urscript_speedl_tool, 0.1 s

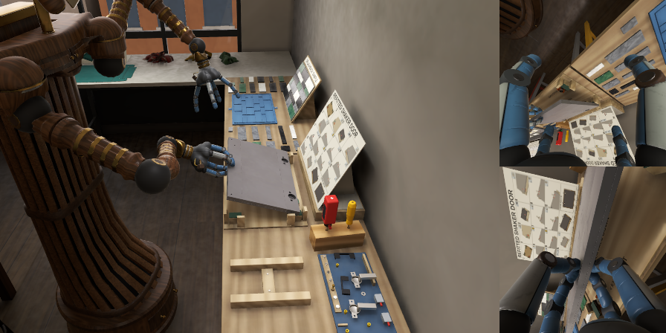R -89 951 1380, 91 42 9, -39 74 54, 16, tips 0 -17 174, 17 11 177, 5 18 177, -12 -9 173. L -170 845 1788, 31 91 -29, 1 30 95, 195, tips 0 110 179, 110 0 179, 0 -110 179, -110 0 179. Base. Camera 1097, 0 57 82, 100 1 0

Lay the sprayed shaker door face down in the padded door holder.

speedl(in_tool([0.051, 0.080, 0.027, 0.18, -0.15, -0.01]), a=5) # right
rq_move(254) # right
set_thumb([0.000, -0.011, 0.006]) # right
set_index([-0.009, -0.006, -0.011]) # right
set_middle([0.000, 0.000, 0.000]) # right
set_ring([0.000, 0.000, 0.000]) # right
speedl(in_tool([0.000, 0.000, 0.000, 0.00, 0.00, 0.00]), a=5) # left
rq_move(0) # left
set_thumb([0.000, 0.000, 0.000]) # left
set_index([0.000, 0.000, 0.000]) # left
set_middle([0.000, 0.000, 0.000]) # left
set_ring([0.000, 0.000, 0.000]) # left
set_base([0.000, 0.000, 0.00])
